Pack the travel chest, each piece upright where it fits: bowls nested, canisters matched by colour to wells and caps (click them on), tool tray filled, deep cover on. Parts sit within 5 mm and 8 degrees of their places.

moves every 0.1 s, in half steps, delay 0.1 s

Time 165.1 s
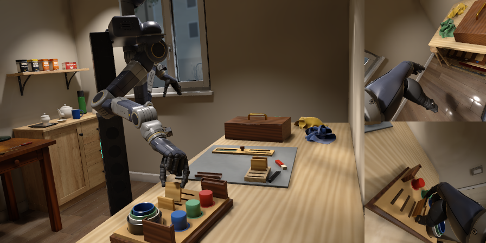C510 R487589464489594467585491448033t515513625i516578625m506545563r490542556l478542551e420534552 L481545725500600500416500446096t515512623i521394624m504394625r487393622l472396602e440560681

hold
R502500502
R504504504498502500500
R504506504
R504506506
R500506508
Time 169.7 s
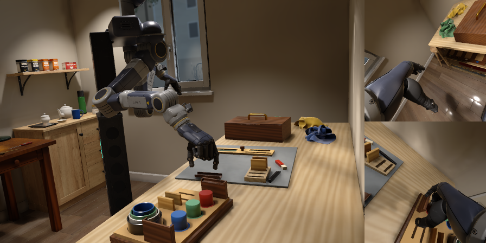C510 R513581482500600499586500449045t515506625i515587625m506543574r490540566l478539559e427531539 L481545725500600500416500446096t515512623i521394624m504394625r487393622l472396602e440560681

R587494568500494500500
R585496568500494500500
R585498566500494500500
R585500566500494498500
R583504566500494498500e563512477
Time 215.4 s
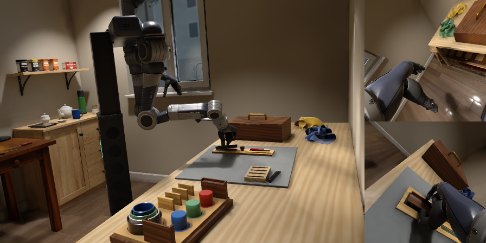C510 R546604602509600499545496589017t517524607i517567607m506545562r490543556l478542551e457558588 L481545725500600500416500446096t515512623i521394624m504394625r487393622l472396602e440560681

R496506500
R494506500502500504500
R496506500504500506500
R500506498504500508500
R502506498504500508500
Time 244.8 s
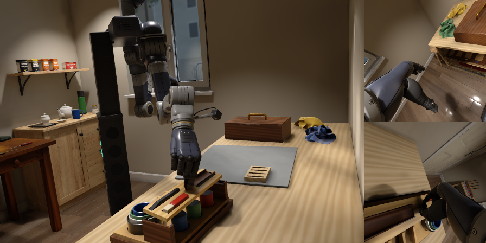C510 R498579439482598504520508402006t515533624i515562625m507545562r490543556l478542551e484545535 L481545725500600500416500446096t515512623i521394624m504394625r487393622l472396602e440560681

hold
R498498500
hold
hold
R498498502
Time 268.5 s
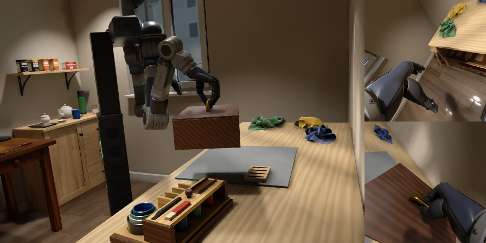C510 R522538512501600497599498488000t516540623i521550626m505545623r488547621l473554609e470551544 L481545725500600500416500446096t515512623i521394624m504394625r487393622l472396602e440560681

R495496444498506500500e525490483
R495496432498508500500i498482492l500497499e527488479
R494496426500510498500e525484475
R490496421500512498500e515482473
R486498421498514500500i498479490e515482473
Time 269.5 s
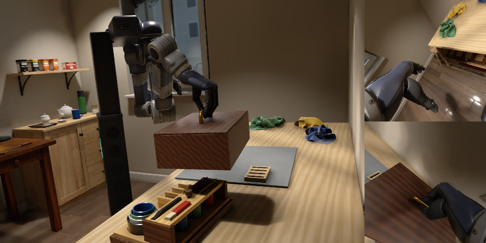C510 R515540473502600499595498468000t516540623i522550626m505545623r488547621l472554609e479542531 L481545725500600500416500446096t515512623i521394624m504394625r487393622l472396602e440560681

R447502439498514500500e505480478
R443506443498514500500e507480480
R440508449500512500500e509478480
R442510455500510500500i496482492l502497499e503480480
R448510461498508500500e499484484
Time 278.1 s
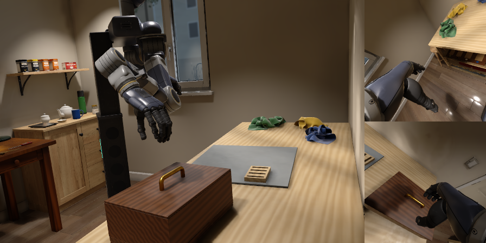C510 R477549453500600500586500448060t515509624i521584625m504584625r487585621l472587609e482533522 L481545725500600500416500446096t515512623i521394624m504394625r487393622l472396602e440560681

R494506504
hold
hold
hold
hold
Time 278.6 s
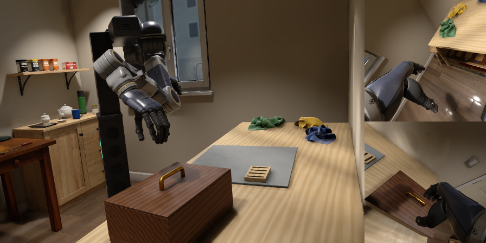C510 R476550454500600501586501448060t515509624i521584625m504584625r487585621l472587609e482534523 L481545725500600500416500446096t515512623i521394624m504394625r487393622l472396602e440560681

hold
R498500502
hold
hold
hold
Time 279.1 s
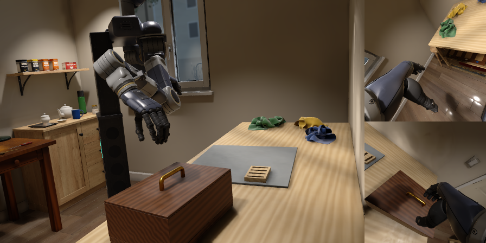C510 R476550454499600501586501448060t515509624i521584625m504584625r487585621l472587609e482534523 L481545725500600500416500446096t515512623i521394624m504394625r487393622l472396602e440560681

done
